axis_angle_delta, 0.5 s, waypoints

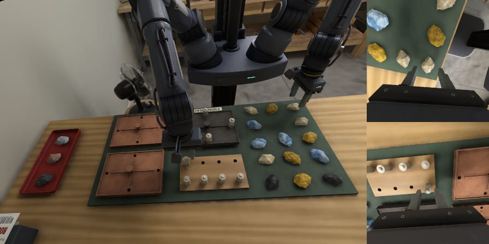R 574 -247 76, 0 0 -100, 0 -100 0, 33. L 342 200 63, 0 0 -100, -99 -17 0, 53. Base. Camera 875 -195 615, -64 -8 -77, 0 99 -11

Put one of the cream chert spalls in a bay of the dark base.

right position: 0.0 0.1 -3.3; rotation: 0.22 0.63 -0.75 0.3; gripper: 0.0
left position: 0.1 0.0 -0.1
base: 0.0 0.0 0.0
